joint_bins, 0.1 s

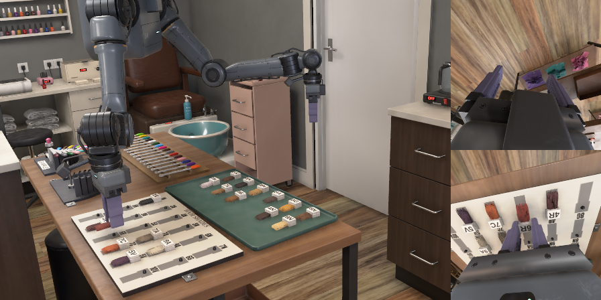R joints 1 13 72 98 9 -111 -118, 156 -683 50, 0 1 -100, -61 79 1, 25. L joints 34 -3 -7 67 5 -101 2, 613 182 55, 0 0 -100, 0 -100 0, 94. Torso joints 545. Base. Camera 573 -1651 511, -15 94 -30, 99 14 -7

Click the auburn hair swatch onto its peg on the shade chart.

128 129 129 126 128 129 127 3 128 128 128 128 128 128 128 255 128 128 128 128
